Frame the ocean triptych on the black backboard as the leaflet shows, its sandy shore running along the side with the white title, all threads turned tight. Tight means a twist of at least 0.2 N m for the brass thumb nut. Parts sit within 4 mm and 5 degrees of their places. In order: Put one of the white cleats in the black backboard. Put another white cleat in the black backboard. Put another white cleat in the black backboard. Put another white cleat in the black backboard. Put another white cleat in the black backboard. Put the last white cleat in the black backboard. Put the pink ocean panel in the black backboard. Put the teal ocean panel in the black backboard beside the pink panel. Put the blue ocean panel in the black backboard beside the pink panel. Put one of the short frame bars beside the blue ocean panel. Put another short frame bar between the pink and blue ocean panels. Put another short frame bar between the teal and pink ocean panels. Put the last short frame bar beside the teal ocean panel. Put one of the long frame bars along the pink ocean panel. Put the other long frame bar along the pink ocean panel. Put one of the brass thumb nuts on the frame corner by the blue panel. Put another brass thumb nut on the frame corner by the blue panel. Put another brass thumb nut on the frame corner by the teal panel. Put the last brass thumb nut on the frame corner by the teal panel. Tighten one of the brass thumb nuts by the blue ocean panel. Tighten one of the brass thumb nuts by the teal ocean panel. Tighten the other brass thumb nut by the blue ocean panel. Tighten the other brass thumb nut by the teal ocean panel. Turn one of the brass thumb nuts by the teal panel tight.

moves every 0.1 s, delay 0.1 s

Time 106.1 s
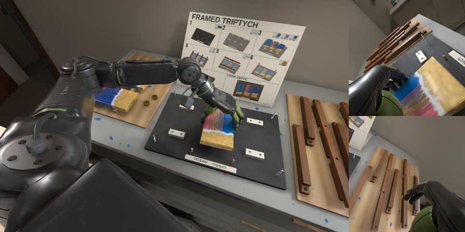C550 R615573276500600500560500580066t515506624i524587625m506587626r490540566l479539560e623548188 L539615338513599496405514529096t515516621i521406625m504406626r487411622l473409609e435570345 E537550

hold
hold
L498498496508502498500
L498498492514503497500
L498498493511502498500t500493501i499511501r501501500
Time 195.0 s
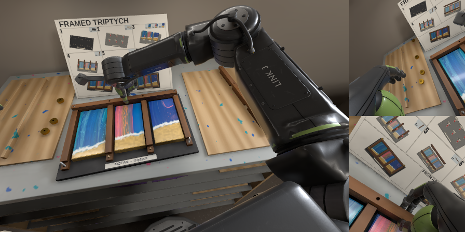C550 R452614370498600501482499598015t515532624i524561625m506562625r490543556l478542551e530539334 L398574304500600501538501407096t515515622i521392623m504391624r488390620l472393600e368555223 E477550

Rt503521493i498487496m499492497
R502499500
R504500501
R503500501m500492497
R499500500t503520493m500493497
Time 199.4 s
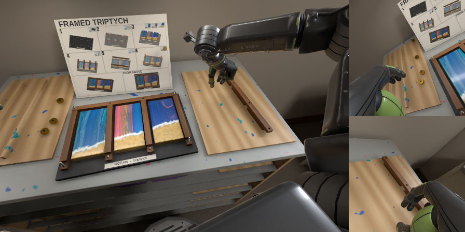C550 R544602380500600500583500556029t515525624i524568625m507569625r490541566l479539560e583532326 L397574305500600501538501407096t515515622i521392623m504391624r488390620l472393600e367555223 E477550

R556499506499520499500
R549499505500517499500
R536503503500513499500
R521509501500508499500
R510510500500504499500
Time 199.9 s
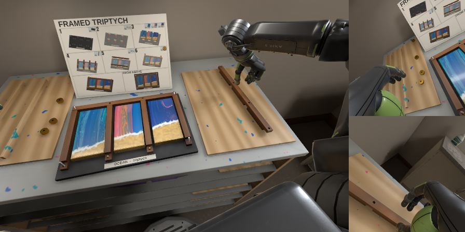C550 R569604383500600499596500527030t515524624i524569625m507569625r490541566l479539560e594538321 L397573305500600501538501407096t515515622i521392623m504391624r488390620l472393600e367555223 E477550

R503505500
hold
hold
hold
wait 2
R499498498
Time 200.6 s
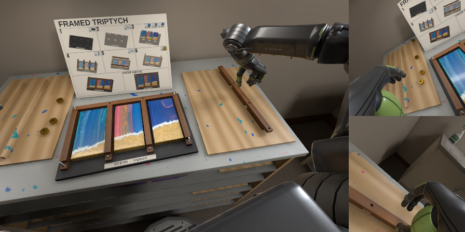C550 R571606383501600500597499525030t515524624i524569625m507569625r490541566l479539560e594539321 L397574305500600501538501407096t515515622i521392623m504391624r488390620l472393600e367555223 E477550

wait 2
R500499499
hold
R499501499
R499510499
R498519499
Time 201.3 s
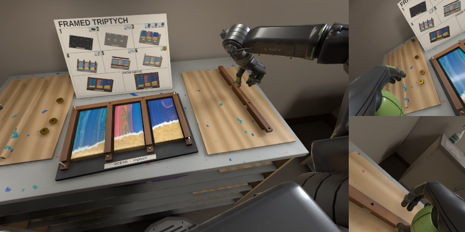C550 R570607383501600500597499525030t515524624i524569625m507569625r490541566l479539560e594539321 L397574305500600501538501407096t515515622i521392623m504391624r488390620l472393600e367555223 E477550

R499521499
R499518499500499501500e499511503
R499513499e501510501
R500509499
R500504499
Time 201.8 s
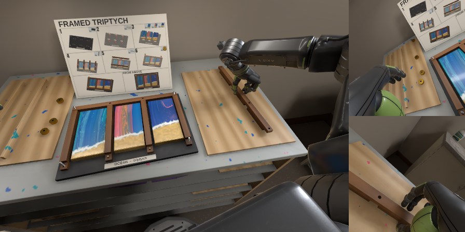C550 R570617383500600499597500526030t515524624i524569625m507569625r490541566l479539560e593544323 L397574305500600501538500407096t515515622i521392623m504391624r488390620l472393600e367555223 E477550

hold
hold
Rt500505500i500494500m500495500
Ri500490500
Rt500505500i500495500m500495500
Rt500505500i500501500m500495500
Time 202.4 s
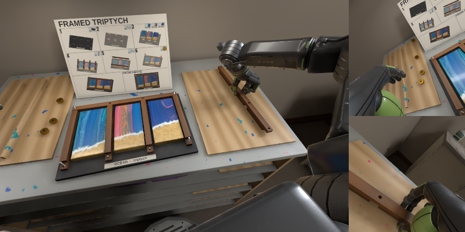C550 R570618383500600499597500526021t515528624i524563626m507565625r490541566l479539560e593544323 L397574305500600501538501407096t515515622i521392623m504391624r488390620l472393600e367555223 E477550

Rm500495500
Rt500503499i500497499m500498499
Rt501512496i499491498m499495497r500500498l500500498
Rt502520493i498487497m499491495r500500497
Rt502522492i498488497m499489495l501500497
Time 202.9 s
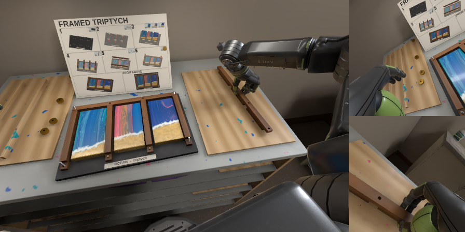C550 R570618383500600499597500526016t515531624i524562625m506562625r490541565l479539559e593544323 L397574305500600501538501407096t515515622i521392623m504391624r488390620l472393600e367555223 E477550

Rt502522492i498488496r500500497
Rm500489495r500500497l501501498
Rl500500498
Rt502521493m500490496r500500497l500500498
hold
Rt502519493i499490496m499491496r500501497l500501498
R500496499t502518494i499491497m499492497l500501498
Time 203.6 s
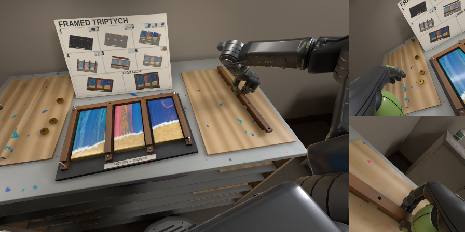C550 R570618383500600500597500526015t515531624i523561625m507561625r490540559l479540554e593544323 L397574305500600501538501407096t515515622i521392623m504391624r488390620l472393600e367555223 E477550

R498482497500499500500r500501498l500501498
R493467494500497500500r500501498l500501498
R479463485500492500500t502517494
R465469476500486500500r499501499l500501499
R456482470500482499500r499501499
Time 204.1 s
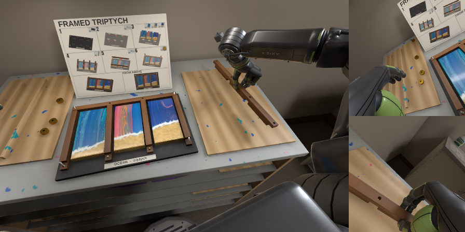C550 R563605378500600500594500534015t515532624i524561625m506562625r490542556l478541551e595541321 L397574305500600501538501407096t515515622i521392623m504391624r488390620l472393600e367555223 E477550

R452493467500480499500
R450499466500479500500e486492508
R450500466499479501500e481490510
R450499466499479500500
R450499466500479500500
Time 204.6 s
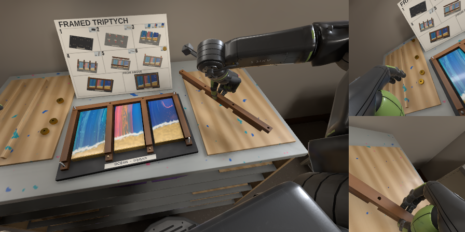C550 R537603361501600500574499567015t515532624i524561625m506562625r490543556l478542551e590536324 L397574305500600501538500407096t515515622i521392623m504391624r488390620l472393600e367555223 E477550

R451499466499479501500
R450499465499479501500
R451499466500480500500e460491513
R450499466500479500500e457491512
R451499466499479500500e455493509
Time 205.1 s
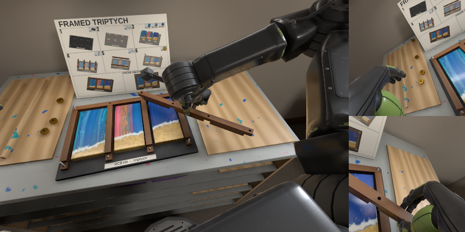C550 R509602343501600501542499591015t515531624i524561625m506562625r490543556l478542551e572532331 L397574305500600501538501407096t515515622i521392623m504391624r488390620l472393600e367555223 E477550

R452499467499480501500e454495506
R452500466499480501500e454497504
R451499466500479501500e451496500
R451499467500479500500e453498498
R453499468500480500500e455500495
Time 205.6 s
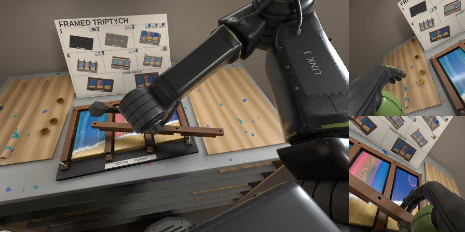C550 R482603325501600501505499600015t515532624i524561625m506562625r490543556l478542551e546529334 L397574305500600501538500407096t515515622i521392623m504391624r488390620l472393600e368555223 E477550

R459503471499482501500e461503494
R468506477499485501500
R481512486500491501500
R493515494
R499510498500499501500
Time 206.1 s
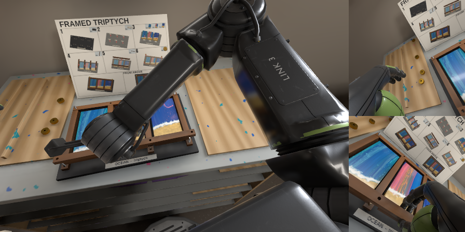C550 R465607313501600500479500598015t515532624i524561625m506562625r490543556l478542551e527532332 L398574305500600501538501407096t515515622i521392623m504391624r488390620l472393600e368555223 E477550

hold
hold
hold
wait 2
R503499501
hold
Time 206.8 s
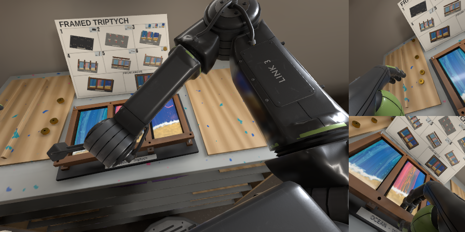C550 R464609313500600500478500598015t515532624i524561625m506562625r490543556l478542551e525533332 L398574305500600501538501407096t515515622i521392623m504391624r488390620l472393600e368555223 E477550

hold
hold
R500499500
R499500501500501500500
R499501501
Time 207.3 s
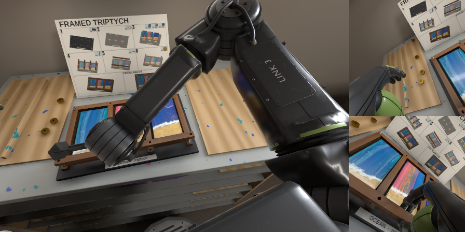C550 R464609314500600500478500598015t515532624i524561625m506562625r490543556l478542551e526533332 L398574305500600501538501407096t515515622i521392623m504391624r488390620l472393600e368555223 E477550

R500502500501501501500
R501503499
R502503499
R501504500
R501505500
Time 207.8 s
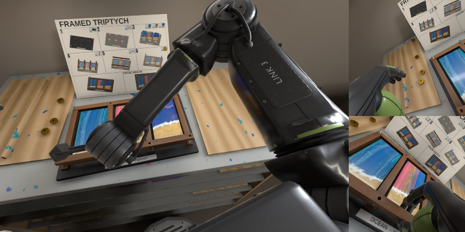C550 R464611314499600501480499598015t515531624i524561625m506561625r490543556l478542551e525535332 L398574305500600501538501407096t515515622i521392623m504391624r488390620l472393600e368555223 E477550

R501507500
R502507500t502521493i499490497
R502506500t502522493
R501499500t503524492
Rt502523493
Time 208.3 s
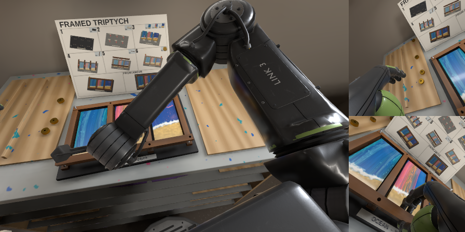C550 R463612314499600502480498598015t515530624i524559625m506560624r490543556l478542551e524535333 L398574305500600501538501407096t515515622i521392623m504391624r488390620l472393600e368555223 E477550

hold
hold
Ri498489496m499491496
hold
R502498499t502518494i498490496m500492496
R502497500499500500500t502516495i498491497m500493497
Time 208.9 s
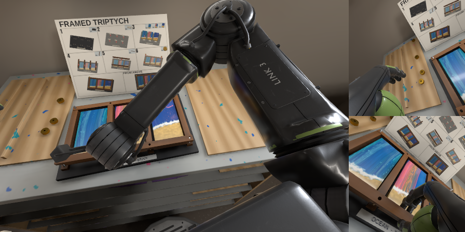C550 R464612314499600501480499598015t515531624i524561625m506561625r490543556l478542551e524535332 L398574305500600501538500407096t515515622i521392623m504391624r488390620l472393600e368555223 E477550

R502496500t502515495m500494497
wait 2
Rt502516495
Rt502517495m499493497
hold
R501498499
hold
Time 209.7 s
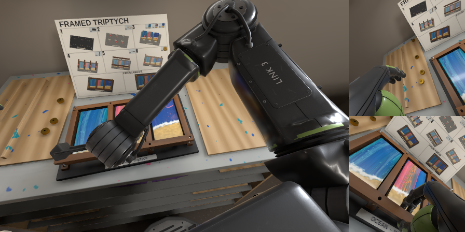C550 R464611314500600500480500598015t515531624i524561625m506561625r490543556l478542551e525535332 L398574305500600501538501407096t515515622i521392623m504391624r488390620l472393600e368555223 E477550

hold
R501499499
R501500499
R501502499
R501503499
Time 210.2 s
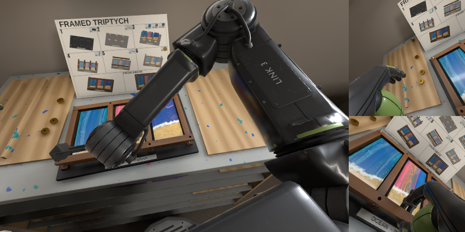C550 R464611314500600500480500598015t515531624i524561625m506561625r490543556l478542551e525535332 L398574305500600501538501407096t515515622i521392623m504391624r488390620l472393600e368555223 E477550

R501504499
R501504500
hold
hold
R503499499
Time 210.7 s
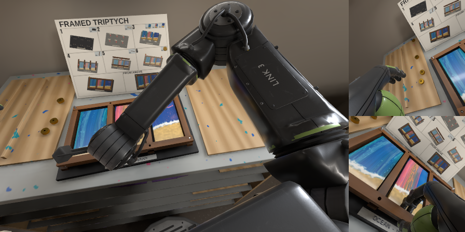C550 R464614314500600500480500598015t515531624i524561625m506561625r490543556l478542551e524536332 L398574305500600501538501407096t515515622i521392623m504391624r488390620l472393600e368555223 E477550

R504500498
R501500498
R498500498t501515495i498489496
R501500498
R505500499
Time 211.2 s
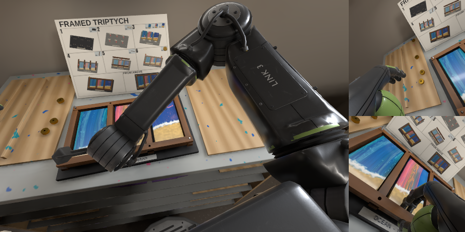C550 R463614313500600500480500598015t515531624i524561625m506562625r490543556l478542551e523537332 L398574305500600501538500407096t515515622i521392623m504391624r488390620l472393600e368555223 E477550

R502501499
R498501498
R500500498t502517495i498488496m500492497
R503499499
hold
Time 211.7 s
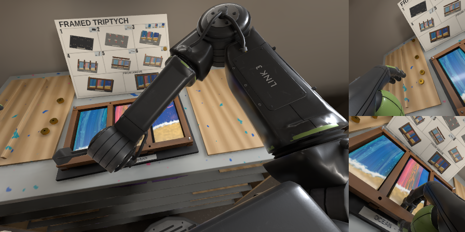C550 R463615313500600500480500598015t515532624i523561625m506562625r490543556l478542551e523537332 L398574305500600501538501407096t515515622i521392623m504391624r488390620l472393600e368555223 E477550

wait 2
Rt501508498i499494498m500496498
Rt500499500i500499500m500499500
Rt500498500i500502500m500502500
Rt500496500i500504500m500504500
Rt500495500i500507500m500506500r500499502l500499501
Ri500506499r501497503l500500503
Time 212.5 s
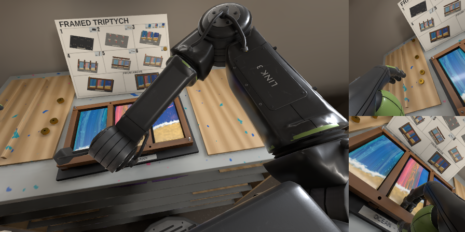C550 R464615313500600500480500598022t515529624i523565626m507565626r490543556l478542551e524537332 L398574305500600501538501407096t515515622i521392623m504391624r488390620l472393600e368555223 E477550

Ri500505499r500498506l500499503
Rm500500499r500499504l501498506
R501496500i500499500r500500503
R501490499r500500502l500500503
R501489499r500500502l500500502
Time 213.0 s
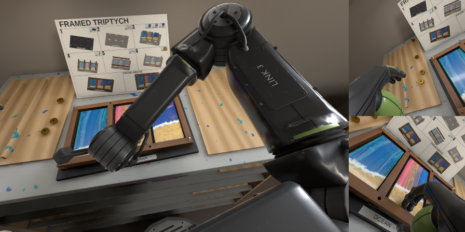C550 R464614313500600500480500598029t515525624i523570625m507568625r490540562l478539557e524537332 L398574305500600501538500407096t515515622i521392623m504391624r488390620l472393600e368555223 E477550

Rr500500502
Rr500500502
Rr500500502
Rr500500502l501500501
R497495498500498500500
R490488495500496500500
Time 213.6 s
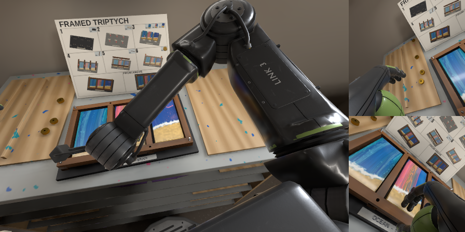C550 R464612313500600500479500598028t515525624i523568625m507568625r490540566l479539559e524535332 L398574305500600501538501407096t515515622i521392623m504391624r488390620l472393600e368555223 E477550

R479487490500493500500
R468493486500489500500
R461497484500486500500
R459499482500485500500e474512491
R462499483500486500500e479523495
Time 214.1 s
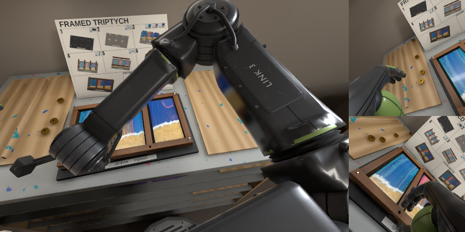C550 R447608307500600500461500592028t515525624i523568625m507568625r490540566l479539560e516534328 L398574305500600501538501407096t515515622i521392623m504391624r488390620l472393600e368555223 E477550

R469499485500489501500e483531497
R476501489500491501500e488530498
R484505492500494501500e491528498
R492507496500497501500e494521498
R498503498e499508500
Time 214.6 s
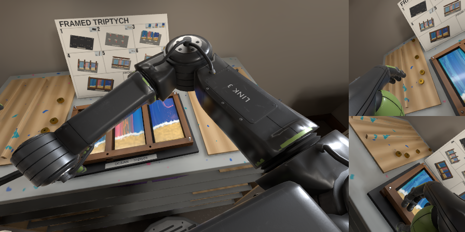C550 R433609301501600500446500584028t515525624i523568625m507568625r490540566l479539560e507548326 L398574305500600501538501407096t515515622i521392623m504391624r488390620l472393600e368555223 E477550

Re501503501
R502498499500500500500
hold
hold
hold
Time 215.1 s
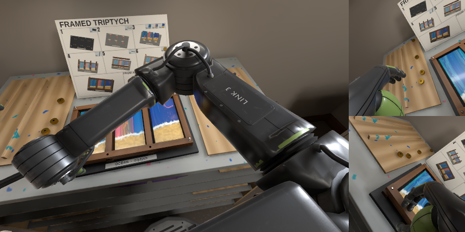C550 R433610301500600500446500584028t515525624i523568625m507568625r490540566l479539560e506551326 L398574305500600501538500407096t515515622i521392623m504391624r488390620l472393600e368555223 E477550

R501500500
R501501500
R502503500
R502505499
R501505499
R502506498i500500501m500500501
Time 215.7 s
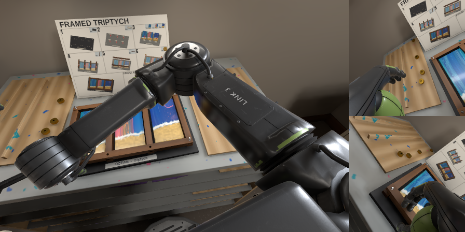C550 R433611301500600500446500584028t515525624i523568625m507568625r490540566l479539560e506551326 L398574305500600501538501407096t515515622i521392623m504391624r488390620l472393600e368555223 E477550

R502505498m500501501
R504505498i501501501
Ri501501501
R502505498i501501501
R499505498
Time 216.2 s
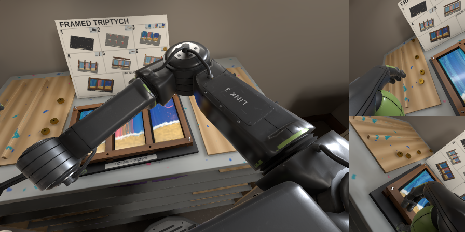C550 R433611301499600501446499584028t515525624i524568625m507568625r490540566l479539560e506551326 L398574305500600501538501407096t515515622i521392623m504391624r488390620l472393600e368555223 E477550

R501505498
R504505499
R502505499i501503501m499501501
R499505499
R501504498
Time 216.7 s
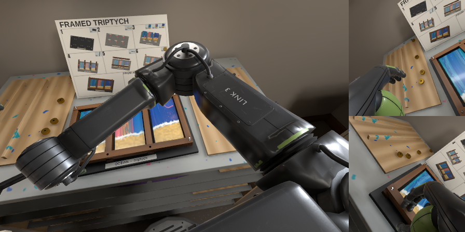C550 R432611301499600501446499584027t515525624i523566625m506567625r490540566l479539560e506551326 L398574305500600501538501407096t515515622i521392623m504391624r488390620l472393600e368555223 E477550

R503504498i501504501m500502501
R503505499i501504501m501502501
Ri501504501
Ri501505501
hold
R502503499
R502496499498500499500e500507500
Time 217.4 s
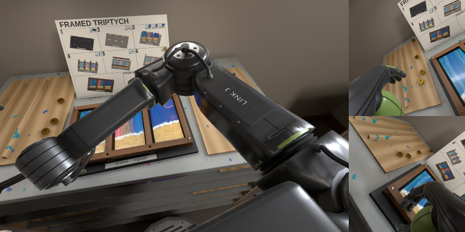C550 R433611301500600501446499584028t515525624i524567625m506568625r490540566l479539560e506551326 L398574305500600501538501407096t515515622i521392623m504391624r488390620l472393600e368555223 E477550

R501490499e502511502
R501496500m500500499e502512501
R502507499i499498499m500499499e499515499
R501507499i499497499e499512499
R501503499
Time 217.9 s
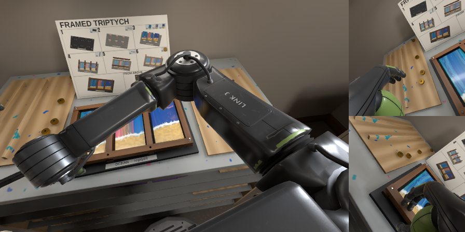C550 R433611301500600499446501584030t515525624i524571626m506569625r490540566l479539560e507556326 L398574305500600501538501407096t515515622i521392623m504391624r488390620l472393600e368555223 E477550

Ri500497500
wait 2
R502503498i500498500
R502504498
hold
Ri500498500
R503505497
hold
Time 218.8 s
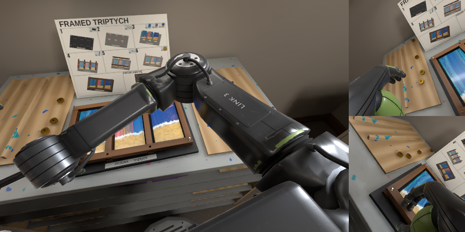C550 R432611301499600500446500584029t515525624i524569625m506569625r490540566l479539560e507557327 L398574305500600501538501407096t515515622i521392623m504391624r488390620l472393600e368555223 E477550

R504504497
R505504498
R502505498
R499504498
R502504498
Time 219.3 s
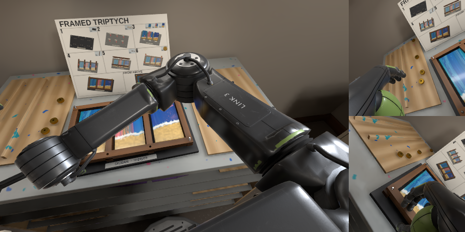C550 R433611301499600500446499584028t515525624i524568625m506568625r490540566l479539560e507557327 L398574305500600501538501407096t515515622i521392623m504391624r488390620l472393600e368555223 E477550

R504504499i500499500
R502505499
R500505499
R501504498i500501500
R503504498
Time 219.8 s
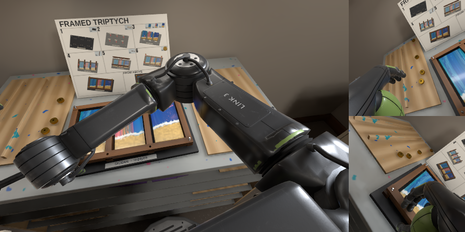C550 R432611301499600500446500584027t515525624i523566625m506567625r490540566l479539560e507557327 L398574305500600501538501407096t515515622i521392623m504391624r488390620l472393600e368555223 E477550

Rm500502501
hold
Ri501502501
hold
R503503499
R503495499i501502501
R502489499498499499500i501502501m500502501
R502495499i500501500m500500501
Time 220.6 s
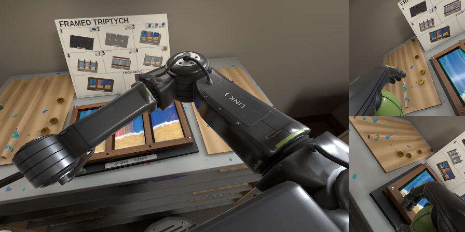C550 R433610301500600499446501584029t515525624i524569626m506569626r490540566l479539560e507556327 L398574305500600501538500407096t515515622i521392623m504391624r488390620l472393600e368555223 E477550

R503506499i499500500m500499500
R503508499
Ri500499500
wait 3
R501503499m500500499
R501504499
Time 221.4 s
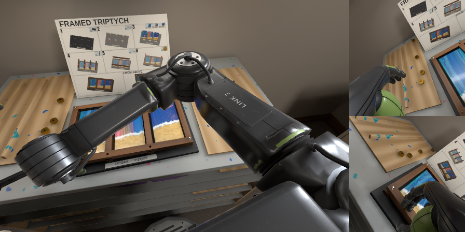C550 R433611301500600499445501584028t515525624i524569626m506568626r490540566l479539560e508557327 L398574305500600501538501407096t515515622i521392623m504391624r488390620l472393600e368555223 E477550

R502504499500500499500m500501500
R502504498
Ri499500500
R503504498
R505505498
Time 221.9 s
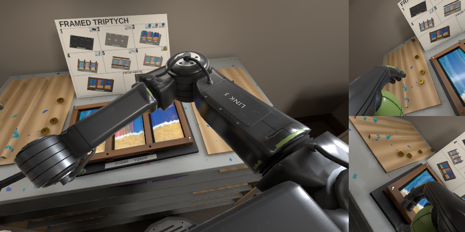C550 R433611301500600500445500584028t515525624i524568625m506568625r490540566l479539560e507557327 L398574305500600501538501407096t515515622i521392623m504391624r488390620l472393600e368555223 E477550

R504504498
R501504498i500499500
R500505499
R503505500
hold
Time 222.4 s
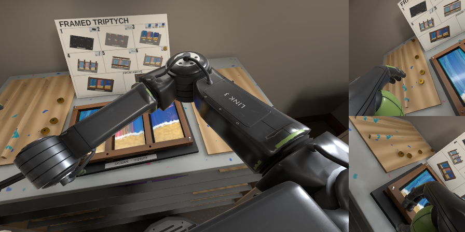C550 R433611301500600500445500584028t515525624i523568625m506568625r490540566l479539560e507557327 L398574305500600501538501407096t515515622i521392623m504391624r488390620l472393600e368555223 E477550

R501504499
R500504499m500501501
R502504499i501501501
R503504498
Ri501502501m500502501
